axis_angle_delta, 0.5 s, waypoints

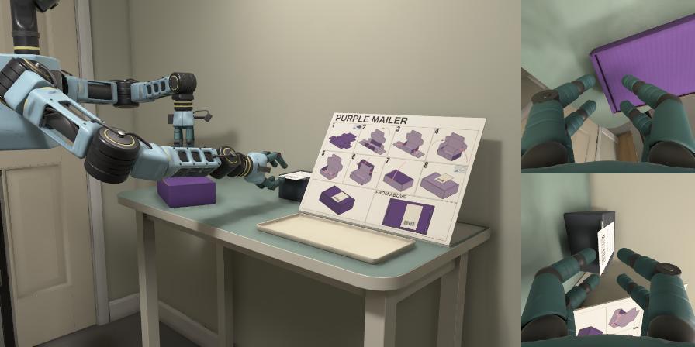R 700 -129 898, 84 49 -23, 20 12 97, 24, tips 19 -21 131, 19 19 131, -19 19 131, -19 -19 131. L 473 134 933, 0 0 -100, -25 -97 0, 30, tips 18 23 131, 19 -23 131, -19 -23 131, -19 23 131. Base. Camera 266 -1377 1126, 29 94 -17, 96 -29 0

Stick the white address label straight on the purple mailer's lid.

right position: 2.4 1.1 -2.4; rotation: 0.49 -0.87 -0.07 13.4; gripper: 1.7; thumb: 0.0 0.4 0.0; index: 0.0 -0.1 0.0; middle: 0.0 -0.3 0.1; ring: 0.0 0.2 0.1
left position: 0.0 0.0 0.0; gripper: 3.0; thumb: 0.1 0.0 0.0; index: 0.0 0.0 -0.1; middle: 0.0 0.0 0.0; ring: 0.0 0.0 0.0
base: 0.0 0.0 0.0
